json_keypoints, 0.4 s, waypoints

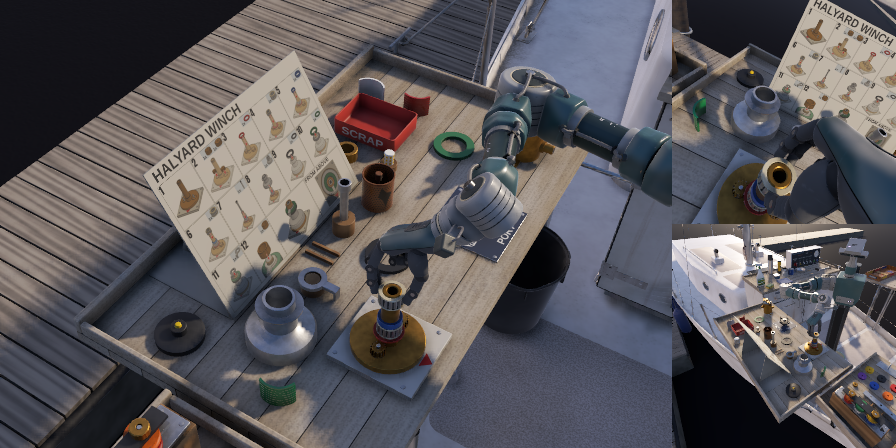R 532 -76 145, 13 22 -97, 88 -47 1, 35, tips 15 21 124, 24 71 126, 6 70 125, -10 43 56, -22 42 51. Base. Camera 584 729 1094, 3 -70 -71, -100 -6 1
{"arm": {"points": [517.1, -103.0, 260.6, 507.8, -63.1, 144.4, 556.8, -89.0, 144.8], "thumb": [14.9, 20.5, 124.4], "index": [24.2, 71.4, 125.6], "middle": [6.4, 70.4, 125.4], "ring": [-10.5, 42.7, 55.9], "little": [-22.1, 41.8, 50.7]}, "base": [0.0, 0.0, 0.000]}

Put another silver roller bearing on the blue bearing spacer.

{"arm": {"points": [517.0, -103.2, 228.7, 514.3, -66.7, 112.6, 550.1, -85.7, 112.9], "thumb": [16.3, 38.4, 120.4], "index": [22.8, 61.6, 123.6], "middle": [6.3, 62.7, 123.0], "ring": [-10.7, 43.0, 55.8], "little": [-21.7, 41.8, 50.6]}, "base": [0.0, 0.1, 0.000]}
